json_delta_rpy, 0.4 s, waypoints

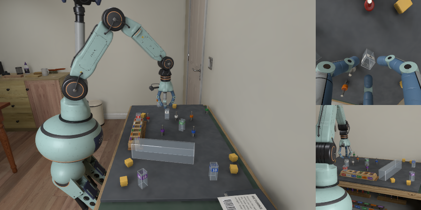R 435 149 105, 0 0 -100, 13 99 0, 40, tips 0 -28 146, 24 14 146, -24 14 146. Base. Camera 392 -961 529, 0 93 -36, 100 0 -2

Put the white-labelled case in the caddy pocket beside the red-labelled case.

{"arm": {"position": {"x": 7.7, "y": 4.4, "z": -4.2}, "rotation": {"roll": 0.3, "pitch": -0.5, "yaw": 0.0}, "thumb": {"thumb_x": 0.0, "thumb_y": -0.1, "thumb_z": 0.0}, "index": {"index_x": 0.1, "index_y": -0.1, "index_z": 0.0}, "middle": {"middle_x": -0.1, "middle_y": 0.0, "middle_z": 0.0}}, "base": {"forward": -0.1, "left": -0.1, "turn_left": 0.0}}
